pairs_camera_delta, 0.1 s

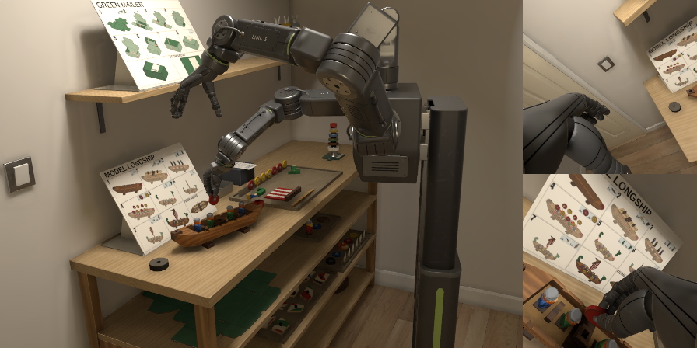R -159 66 1686, 4 95 32, -71 -20 67, 2, tips 13 31 104, 19 46 105, 6 45 105, -9 36 47, -18 35 42. L -147 -142 1188, 4 95 30, 97 3 -24, 81, tips 13 10 103, 18 -89 104, 3 -90 105, -11 -90 102, -24 -88 86. Base. Camera 1574, -4 -95 -30

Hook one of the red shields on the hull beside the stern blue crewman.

R: position x=-11 y=+43 z=-50 rotation rx=-0.6 ry=+1.9 rz=+0.7 grip=-2 thumb thumb_x=+1 thumb_y=+9 thumb_z=-3 index index_x=+0 index_y=-4 index_z=-2 middle middle_x=+0 middle_y=-6 middle_z=-3 ring ring_x=+0 ring_y=+0 ring_z=+0 little little_x=+0 little_y=+0 little_z=+0 | L: position x=+0 y=+1 z=-1 | base forward=+0 left=+0 turn_left=+0.0
